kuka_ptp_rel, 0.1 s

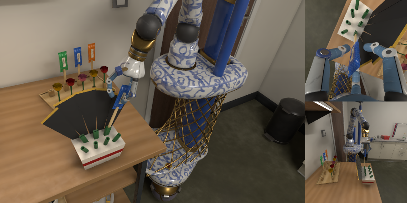R joints -44 19 -12 106 -8 37 125, 499 256 231, 34 5 -94, 7 -100 -3, 38, tips 0 -24 146, 25 14 147, -25 14 146. Torso joints 577. Base. Camera 778 870 762, -44 -65 -62, -87 47 12

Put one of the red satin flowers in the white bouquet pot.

PTP_REL {A1 -0.02, A2 -0.31, A3 -0.03, A4 0.11, A5 -0.04, A6 0.18, A7 -0.02}
GRIP(40.4)
SET_thumb({thumb_x 0.0, thumb_y -3.3, thumb_z 0.0})
SET_index({index_x 1.9, index_y 1.6, index_z 0.0})
SET_middle({middle_x -1.6, middle_y 0.8, middle_z 0.0})
